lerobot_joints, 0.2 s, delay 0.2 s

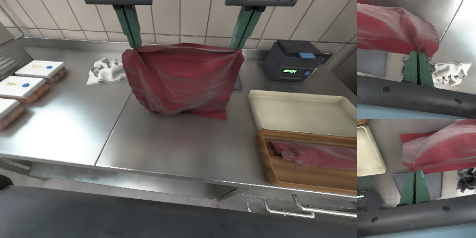R joints 144 24 -82 88 104 -103 63, 517 -93 270, 18 2 -98, -8 100 1, 2. L joints 145 30 -83 93 -75 105 -110, 504 135 270, 17 1 -98, -6 100 0, 2. Torso joints 380. Base. Head 6 53. Camera 198 7 395, 60 6 -79, 10 -100 0
{"right_j1.pos": 143.8, "right_j2.pos": 23.6, "right_j3.pos": -81.7, "right_j4.pos": 87.9, "right_j5.pos": 103.9, "right_j6.pos": -103.4, "right_j7.pos": 62.9, "right_grip.pos": 2, "left_j1.pos": 145.1, "left_j2.pos": 30.0, "left_j3.pos": -82.6, "left_j4.pos": 93.5, "left_j5.pos": -74.9, "left_j6.pos": 104.7, "left_j7.pos": -110.3, "left_grip.pos": 2, "t1.pos": 380.3, "forward.pos": 0.0, "left.pos": 0.0, "turn_left.pos": 0.0, "pan.pos": 5.6, "tilt.pos": 52.6}

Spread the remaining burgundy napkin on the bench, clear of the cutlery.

{"right_j1.pos": 145.4, "right_j2.pos": 22.5, "right_j3.pos": -80.7, "right_j4.pos": 85.1, "right_j5.pos": 104.7, "right_j6.pos": -105.4, "right_j7.pos": 61.8, "right_grip.pos": 0, "left_j1.pos": 146.6, "left_j2.pos": 29.0, "left_j3.pos": -81.7, "left_j4.pos": 90.6, "left_j5.pos": -74.0, "left_j6.pos": 106.9, "left_j7.pos": -111.5, "left_grip.pos": 0, "t1.pos": 380.3, "forward.pos": 0.0, "left.pos": 0.0, "turn_left.pos": 0.0, "pan.pos": 5.5, "tilt.pos": 52.6}
